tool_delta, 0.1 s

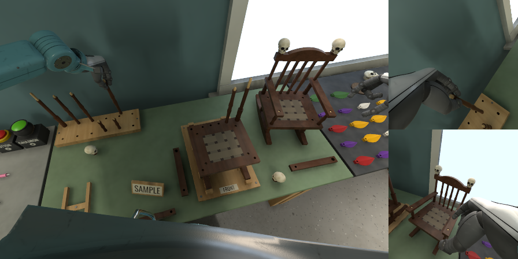R 497 411 364, -42 91 -4, -7 1 100, 39, tips 15 9 124, 15 84 125, 6 44 75. L -313 448 488, -1 100 0, -2 0 -100, 6, tips 16 -35 124, 24 -54 125, 7 -57 126. Base. Camera 1459, 0 84 55, 100 0 0

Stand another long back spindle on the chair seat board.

R500500500500500500501t500500500i500499500m500500500 L554509489500501500497t500498500i500500500m500501499 B500500500
